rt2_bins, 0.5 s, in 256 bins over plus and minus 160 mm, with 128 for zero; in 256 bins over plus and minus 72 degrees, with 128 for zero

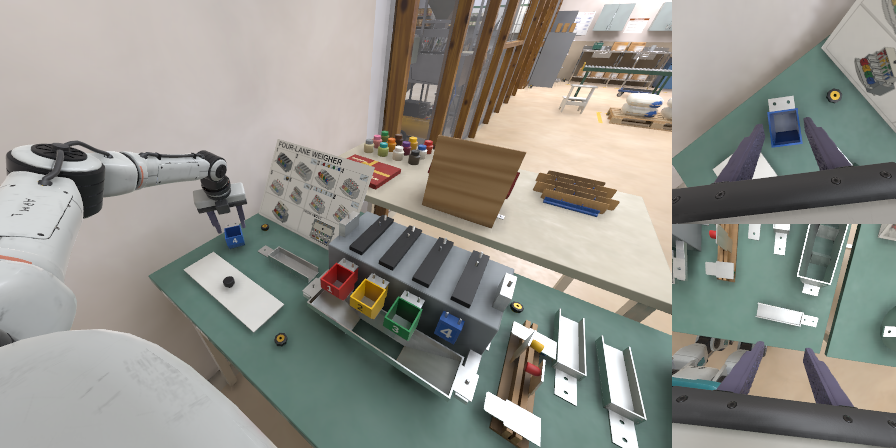R 320 -335 1092, 0 0 -100, 0 -100 0, 63. L 474 717 867, 17 29 -94, 86 -51 0, 62. Base. Head 36 37. Camera 140 51 1372, 65 47 -60, 59 -81 0

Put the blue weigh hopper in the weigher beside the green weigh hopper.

0 128 128 128 128 128 128 130 128 127 97 128 127 127 131 128 128 128 128 128
